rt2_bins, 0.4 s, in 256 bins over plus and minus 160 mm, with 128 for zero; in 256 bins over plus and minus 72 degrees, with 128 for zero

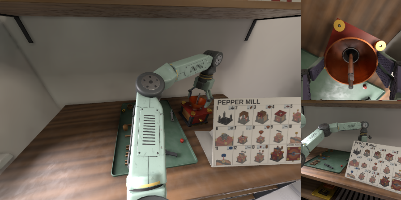R 766 -256 143, 0 0 -100, -75 -67 0, 103. Base. Camera 244 5 495, 82 5 -57, 6 -100 0

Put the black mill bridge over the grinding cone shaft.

0 128 128 127 128 128 128 0 128 128 128
